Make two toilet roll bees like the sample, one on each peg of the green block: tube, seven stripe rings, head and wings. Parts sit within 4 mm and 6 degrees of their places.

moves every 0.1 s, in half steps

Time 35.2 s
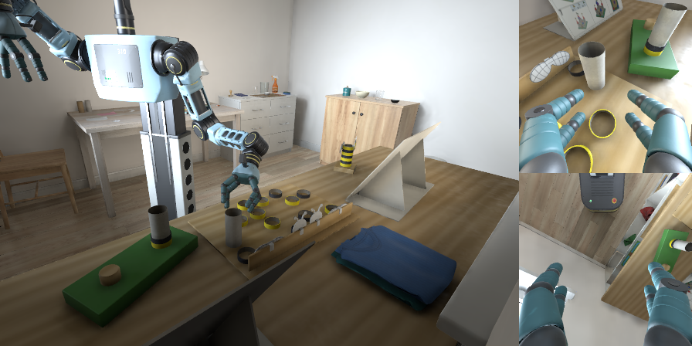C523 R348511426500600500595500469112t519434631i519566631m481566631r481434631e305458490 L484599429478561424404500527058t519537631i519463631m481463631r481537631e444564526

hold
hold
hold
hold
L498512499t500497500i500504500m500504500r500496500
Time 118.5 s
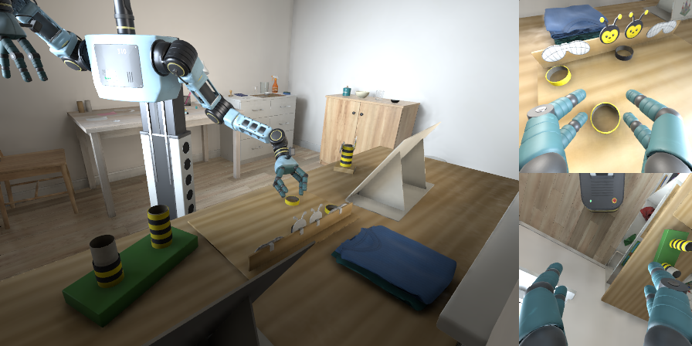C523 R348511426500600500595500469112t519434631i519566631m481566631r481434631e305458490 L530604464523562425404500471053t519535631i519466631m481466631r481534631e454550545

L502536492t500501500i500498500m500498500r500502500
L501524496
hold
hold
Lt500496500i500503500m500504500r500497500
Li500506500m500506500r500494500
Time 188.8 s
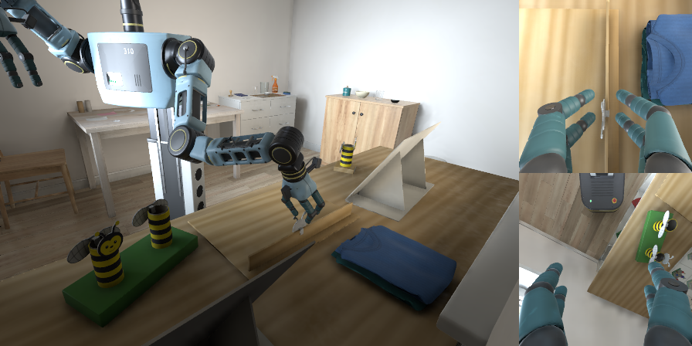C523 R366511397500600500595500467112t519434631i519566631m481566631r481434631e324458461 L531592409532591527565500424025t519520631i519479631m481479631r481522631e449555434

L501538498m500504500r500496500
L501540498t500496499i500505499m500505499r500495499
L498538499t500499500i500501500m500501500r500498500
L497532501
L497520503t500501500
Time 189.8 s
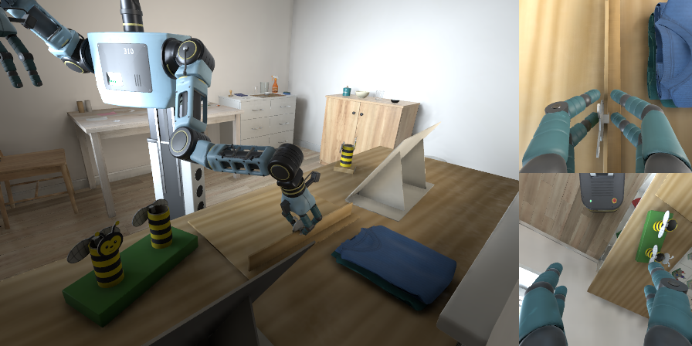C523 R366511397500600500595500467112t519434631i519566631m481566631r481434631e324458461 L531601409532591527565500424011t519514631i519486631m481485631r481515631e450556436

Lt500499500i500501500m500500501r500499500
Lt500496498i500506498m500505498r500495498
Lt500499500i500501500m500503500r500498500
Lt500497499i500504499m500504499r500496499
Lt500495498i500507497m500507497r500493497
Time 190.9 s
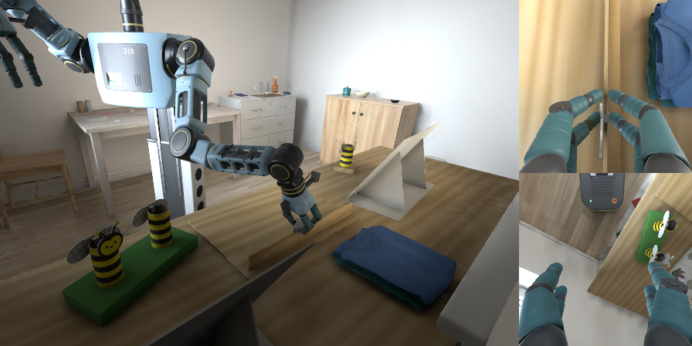C523 R366511397500600500595500467112t519434631i519566631m481566631r481434631e324458461 L531601409532591527565500424006t519512631i519489631m481487632r481513631e450556436

L499456502501506498500
L489444496500524500500m500502499
L468456488500546500500
L448480478500568500500r500498500
L438498472500578500500
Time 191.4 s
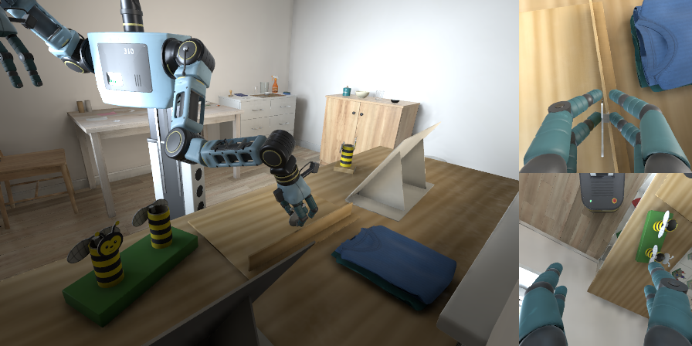C523 R366511397500600500595500467112t519434631i519566631m481566631r481434631e324458461 L529594407536591522551500414008t519512631i519488631m481488631r481513631e444557438

L434506469500582500500e448528559
L434508469500582500500m500502499r500498499e456526562
L435510467500582500500e464522562
L435510467500582500500r500498499
L434510465499582502500
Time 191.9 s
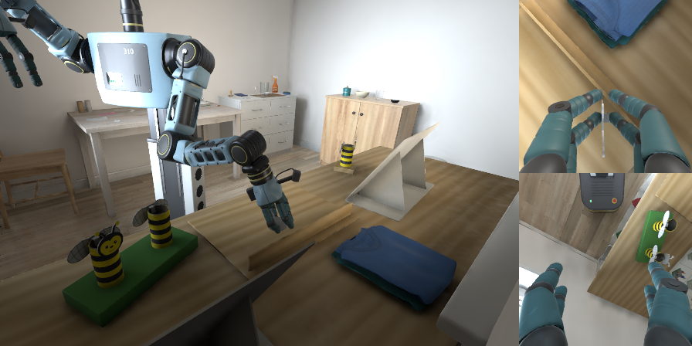C523 R366511397500600500595500467112t519434631i519566631m481566631r481434631e324458461 L515595400543590498494501400008t519512631i519488631m481488631r481513632e435562451

L430508461499582502500m500502499
L430506455499582502500
L428504448500582500500r500497499
L426504443500582500500e509510526
L424502436499582502500e517510518
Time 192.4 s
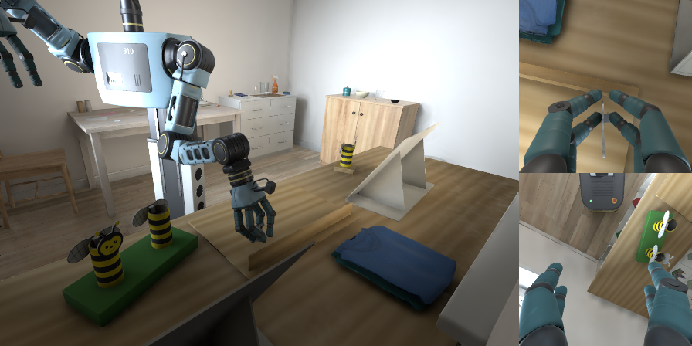C523 R366511397500600500595500467112t519434631i519566631m481566631r481434631e324458461 L499597388532591473434501425008t519512631i519488631m481488631r481512631e432564459

L422500436499582502500
L418494434499582502500r500497498
L409486444499584502500
L399474456497584501500
L391458480497580501500
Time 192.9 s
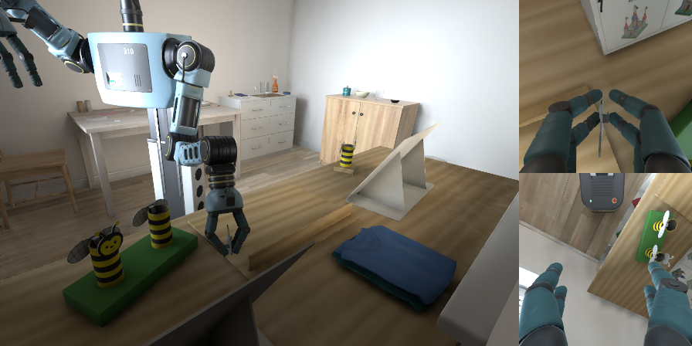C523 R366511397500600500595500467112t519434631i519566631m481566631r481434631e324458461 L483596375514591461405501469008t519512631i519488631m481487631r481512631e436565460

L387442506499572502500m500503499
L386430529499562502500e493504523
L388422544499554502500r500498500e509508530
L392422552501550503500e512508529
L395422555501548503500e510504520
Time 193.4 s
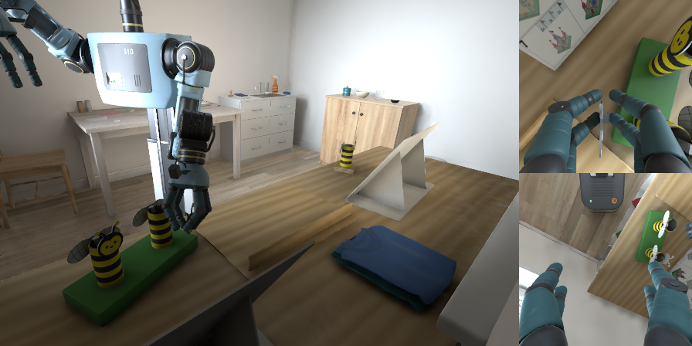C523 R366511397500600500595500467112t519434631i519566631m481566631r481434631e324458461 L456582379492590458402501521008t519512631i519488631m481488631r481512631e436567466

L407438550501544503500e519504514
L429466539502540501500m500503499e526506512
L457490524502530501500e525504508
L481500513
L494500506
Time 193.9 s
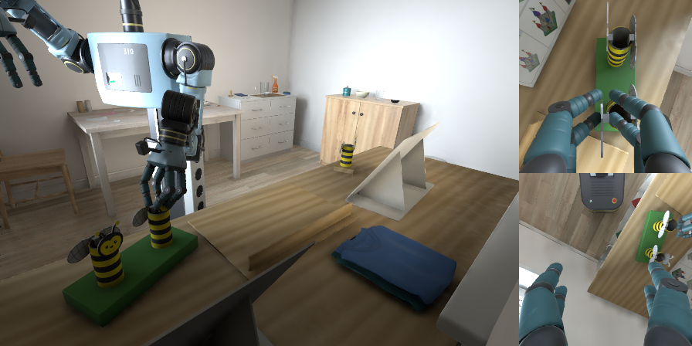C523 R366511397500600500595500467112t519434631i519566631m481566631r481434631e324458461 L442574386481591462411501546008t519512631i519488631m481488631r481512631e439568469

hold
hold
L501504504m500504499
L503508505
L503512505500502500500r500497499
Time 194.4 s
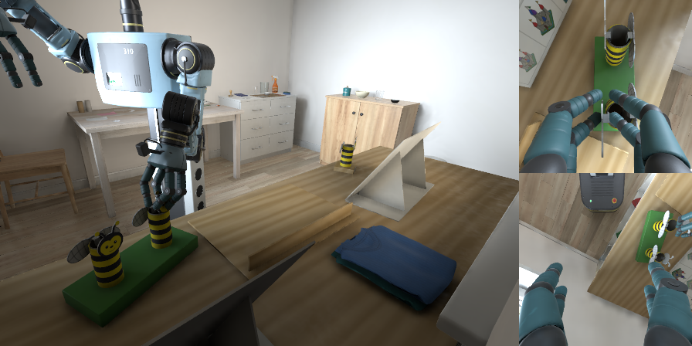C523 R366511397500600500595500467112t519434631i519566631m481566631r481434631e324458461 L442576387481591463411500546008t519512631i519488631m481488631r481512631e439568470

L501512504
L497508503m500503499
L494506505
L496506505
L499508504
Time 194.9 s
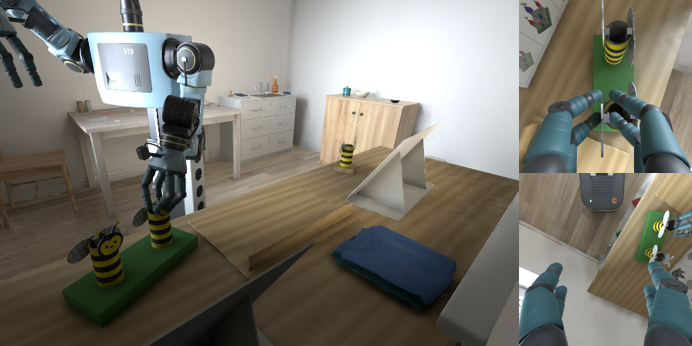C523 R366511397500600500595500467112t519434631i519566631m481566631r481434631e324458461 L442578387481591463412500547008t519512631i519488631m481488631r481512631e439568471

L501510503
L502510501
L501510503
L499510502
L497506503
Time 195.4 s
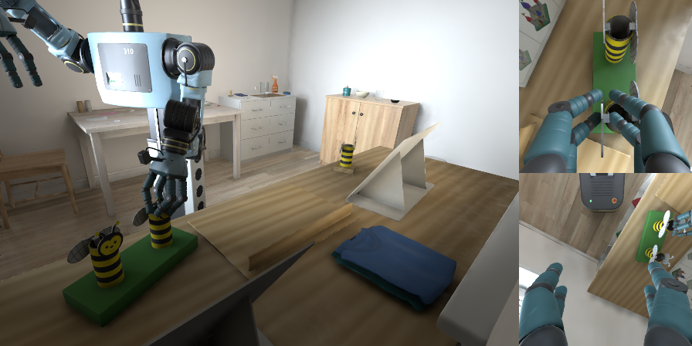C523 R366511397500600500595500467112t519434631i519566631m481566631r481434631e324458461 L442580387480591463412500547008t519512631i519488631m481488631r481512631e439568473

L497504503r500496499
L497502503
hold
hold
L499500502
hold
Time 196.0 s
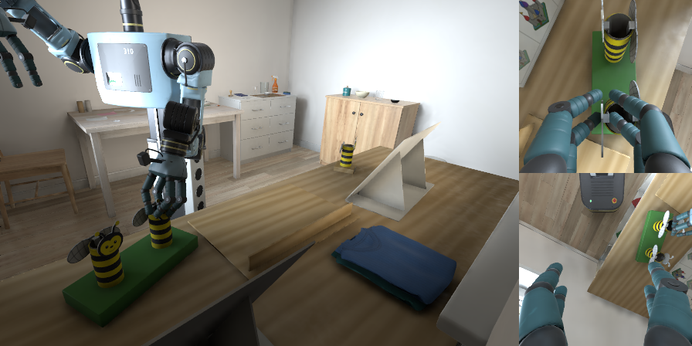C523 R366511397500600500595500467112t519434631i519566631m481566631r481434631e324458461 L442581387480591463412500547008t519512631i519488631m481488631r481512631e439568473

hold
hold
Lt500505500i500494500m500497499r500502499
Lm500496499r500503498
Lm500495499r500504499
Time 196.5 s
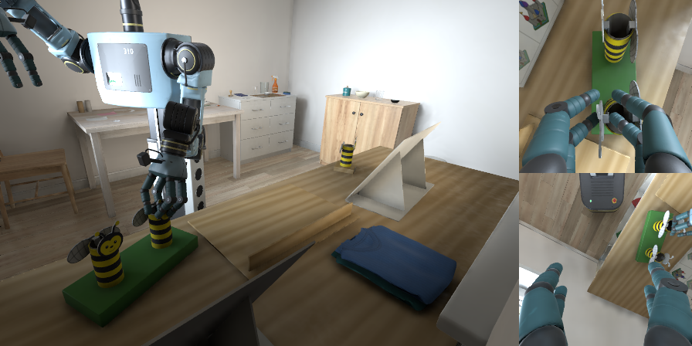C523 R366511397500600500595500467112t519434631i519566631m481566631r481434631e324458461 L442581387480591463412500547015t519516631i519484631m481486631r481513631e439568473

Lt500502500i500498500m500496500r500504500
Lr500503501
Lm500499501
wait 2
L499474504
L499450504t500506500i500494500m500494500r500506500
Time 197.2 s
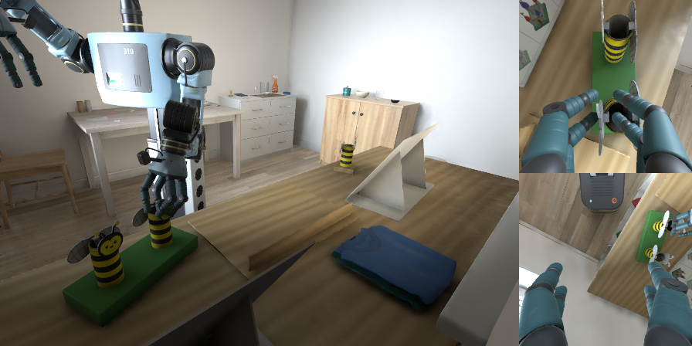C523 R366511397500600500595500467112t519434631i519566631m481566631r481434631e324458461 L442579387480591463412500547019t519518631i519482631m481482631r481517631e439568473

L499430502t500518500i500482500m500483500r500518500
L501424498t500523500i500477500m500477500r500523500e543500449
L501424498e627496450
L490422497e684480440
L473420494502500501500e695452421
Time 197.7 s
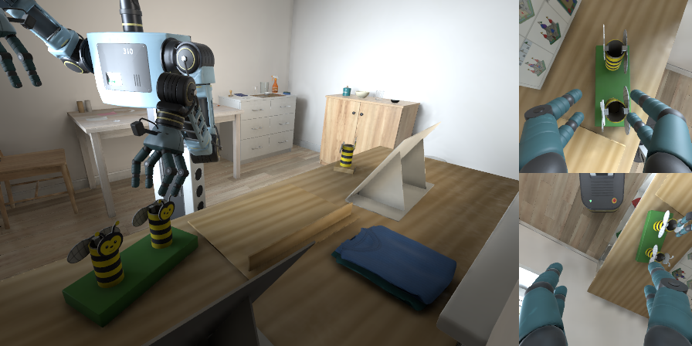C523 R366511397500600500595500467112t519434631i519566631m481566631r481434631e324458461 L441565386481591462411501546064t519541631i519460631m481460631r481539631e455567463

L445442487506500500500e654434410
L417482476509500499500e599434412
L397522468509500499500r500501500e552444420
L388544463509500499500e517454426
L413534477511500497500e503460432
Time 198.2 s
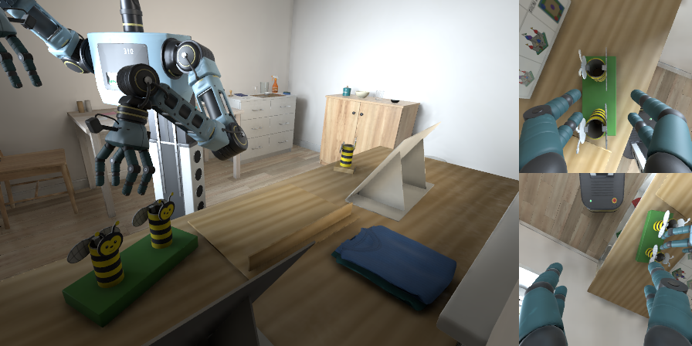C523 R366511397500600500595500467112t519434631i519566631m481566631r481434631e324458461 L425561381484593467411501546066t519542631i519459631m481459631r481541631e476555445

L462502509519502493500e512456443
L520476538519502491500e547448464
L567466559517502493500e591432497
L592482562514500494500e623418528
L596508562512500495500e634404553
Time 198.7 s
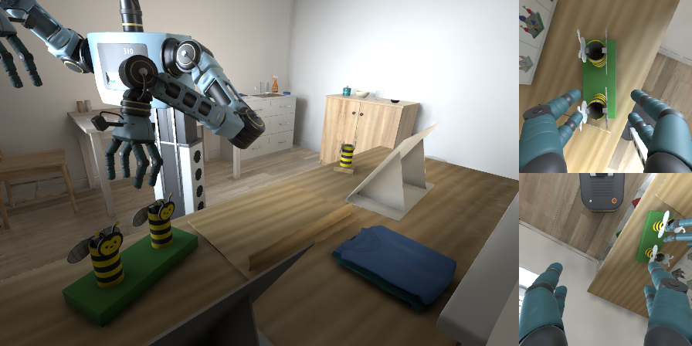C523 R366510397500600500595500467112t519434631i519566631m481566631r481434631e324458461 L431560388489597478411500546066t519542631i519459631m481459631r481541631e488543440

L577532549e614406557
L545548531e576432545
L518544516e533464523
L504528508503500499500
hold
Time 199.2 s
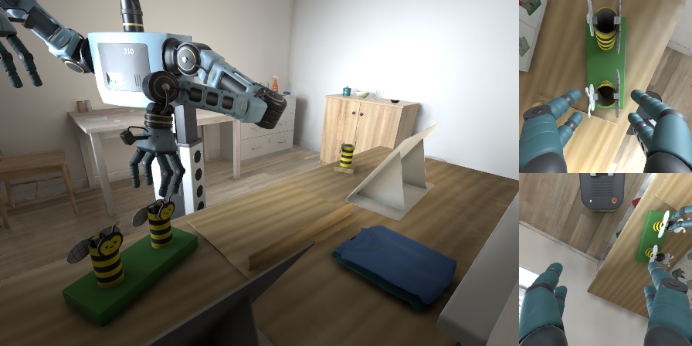C523 R366511397500600500595500467112t519434631i519566631m481566631r481434631e324458461 L439568393490598481411500547067t519542631i519459631m481459631r481541631e503530449

hold
hold
hold
L497518501
L496540501
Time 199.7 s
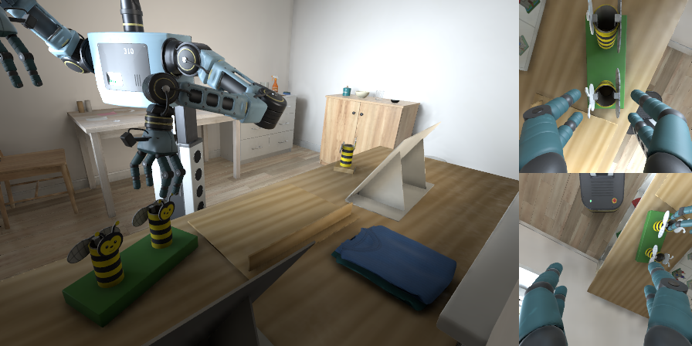C523 R366511397500600500595500467112t519434631i519566631m481566631r481434631e324458461 L439569393491598482411500546067t519542631i519459631m481459631r481541631e503530449

L496560501
L497564501
L499560504
L499550504
L499532504
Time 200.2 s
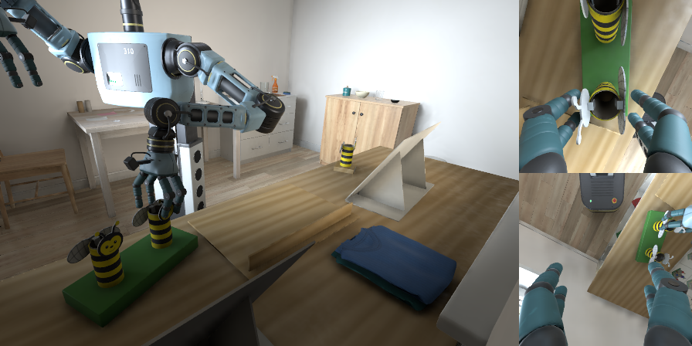C523 R366511397500600500595500467112t519434631i519566631m481566631r481434631e324458461 L438581393491598482411500546067t519542631i519459631m481459631r481541631e502534451

hold
hold
Lt500495500i500505500m500505500r500495500
hold
Lt500495500r500495500
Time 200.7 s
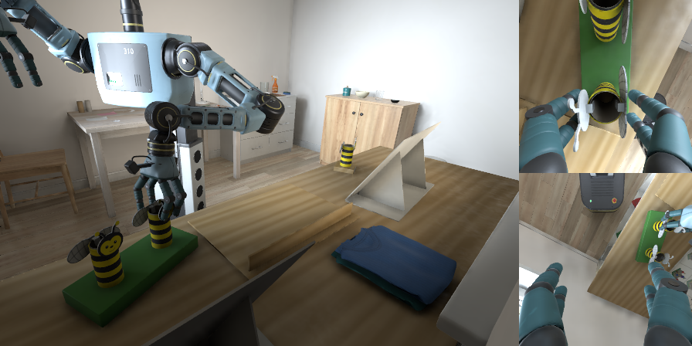C523 R366511397500600500595500467112t519434631i519566631m481566631r481434631e324458461 L438583393491598482411500546060t519538631i519462631m481461631r481539631e502535452

Lt500495500i500505500m500505500r500495500
Lt500498500
Lt500494499i500510499m500510499r500491499
Lt500499500i500501500m500502500r500498500
Lt500501500i500498500m500498500r500501500
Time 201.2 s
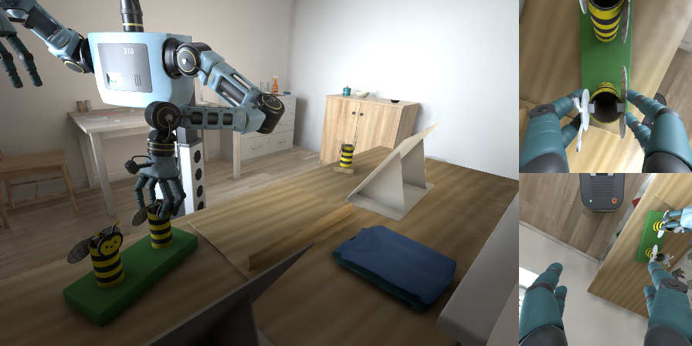C523 R366511397500600500595500467112t519434631i519566631m481566631r481434631e324458461 L438583393491598482411500546051t519534631i519467631m481467631r481534631e502535452

Lt500505500i500495500m500494500r500505500
Lt500507500i500494500m500493500r500507500
Li500494500
hold
hold
hold
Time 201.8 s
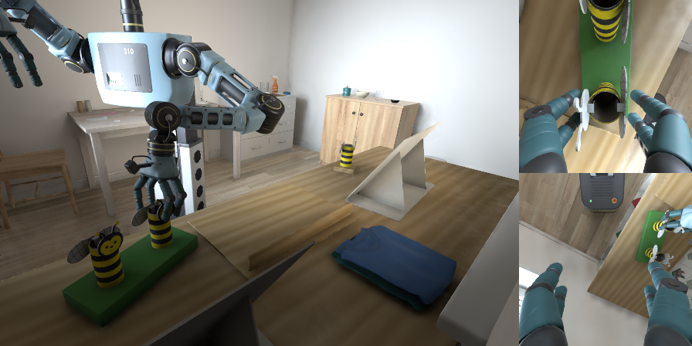C523 R366511397500600500595500467112t519434631i519566631m481566631r481434631e324458461 L438583393491598482411500546066t519541631i519459631m481459631r481541631e502535452

hold
L499474502
L499446502t500506500i500494500m500494500r500506500
L499410502t500509500i500491500m500491500r500509500
L496390499499500502500
L486388479492500506500m500495500
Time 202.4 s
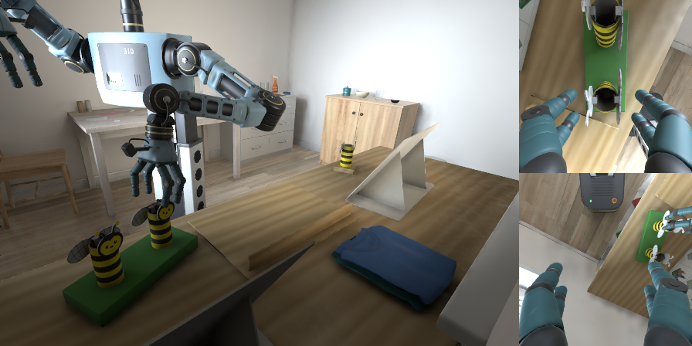C523 R366511397500600500595500467112t519434631i519566631m481566631r481434631e324458461 L438573393490598482411500546078t519548631i519453631m481454631r481547631e503532449

L473396454482500509500
L461408431475500513500
L454414419470500516500
L451418415467500517500
L452422418467500517500
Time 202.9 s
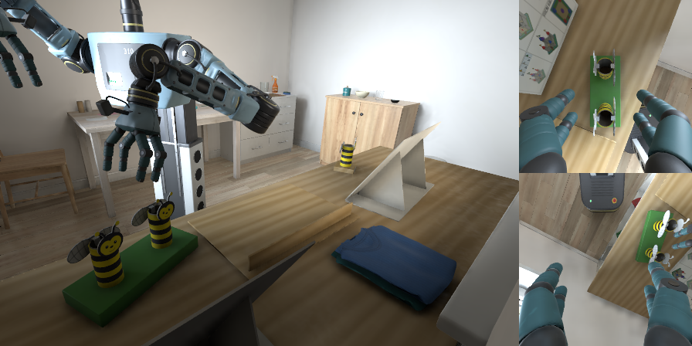C523 R366511397500600500595500467112t519434631i519566631m481566631r481434631e324458461 L431551379482592466411500547083t519550631i519450631m481451631r481549631e497532439

L461436431472500514500
L470450449477500512500
L482470471
hold
L496496499
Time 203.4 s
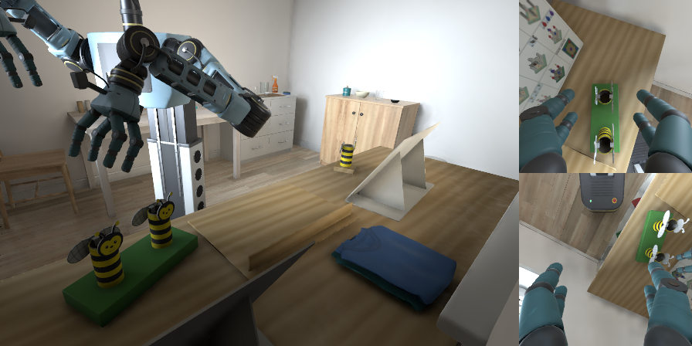C523 R366511397500600500595500467112t519434631i519566631m481566631r481434631e324458461 L425542368475585454411500546083t519550631i519450631m481451631r481549631e491533434

hold
hold
hold
hold
hold
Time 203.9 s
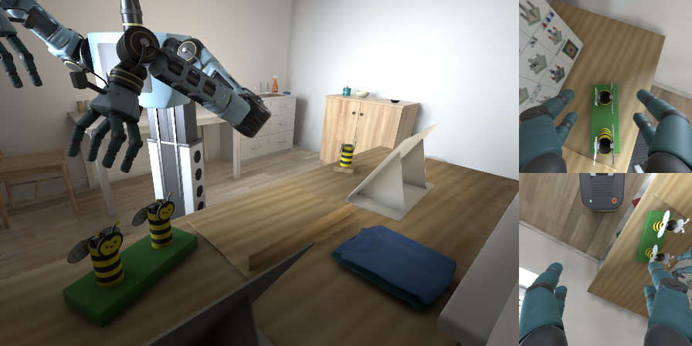C523 R366511397500600500595500467112t519434631i519566631m481566631r481434631e324458461 L425542368475585453411500546083t519550631i519450631m481451631r481549631e491533434

hold
hold
hold
hold
hold
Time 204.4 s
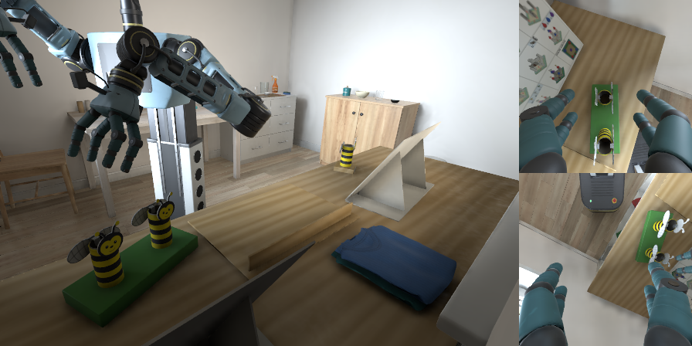C523 R366511397500600500595500467112t519434631i519566631m481566631r481434631e324458461 L425542368475585453411500546083t519550631i519450631m481451631r481549631e491533434

done
